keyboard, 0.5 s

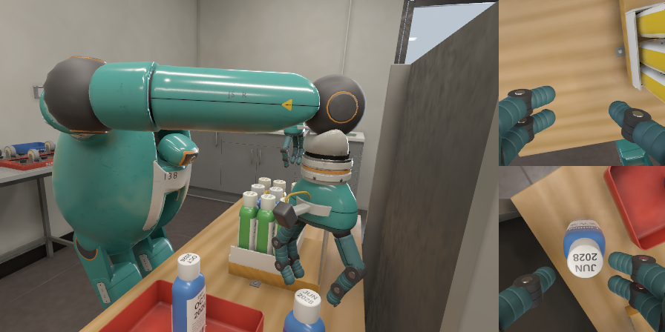R 98 239 334, 0 100 0, -70 0 71, 46, tips 0 -32 145, 12 31 147, -12 30 146. L 150 197 910, 0 100 0, -58 0 -81, 46, tips 0 32 145, 12 -31 146, -12 -31 146. Base. Camera 441, 1 23 97, 100 -5 0

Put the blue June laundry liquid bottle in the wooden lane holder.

R> a2 f11 x18 thumb 0 12 0 index 0 -12 0 middle 0 -11 0 L> d1
